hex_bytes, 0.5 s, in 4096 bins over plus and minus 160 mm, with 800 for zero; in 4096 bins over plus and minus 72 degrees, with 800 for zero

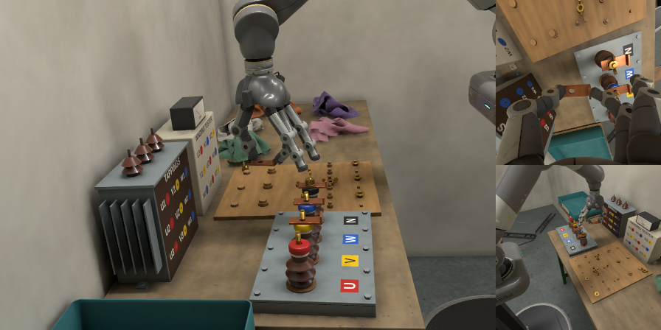R 2 370 1046, -1 100 1, 85 2 -52, 43, tips 0 -35 176, 30 99 175, 0 32 177, -30 99 175. Camera 573, -4 35 94, 99 10 0

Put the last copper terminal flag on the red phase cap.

39EC307F7807806741CF2800800800800800800800800800800800800
